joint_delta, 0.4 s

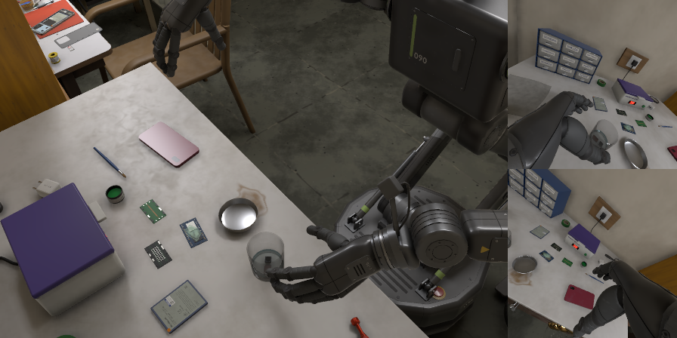R joints 110 44 -67 93 -106 98 -135, 540 -222 251, 0 0 -100, 100 0 0, 96, tips 15 -12 123, 21 106 124, 4 106 125, -13 107 122, -28 104 102. L joints 95 59 -91 100 72 -22 89, 612 165 111, 22 -84 -50, -97 -25 0, 90, tips 15 6 124, 21 -100 126, 4 -100 125, -12 -100 122, -28 -99 105. Torso joints 235. Camera 851 494 784, -33 -58 -75, -81 58 -9

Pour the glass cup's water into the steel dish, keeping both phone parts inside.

L474481509495442505546501t500500501i500500500m500500500r500500500
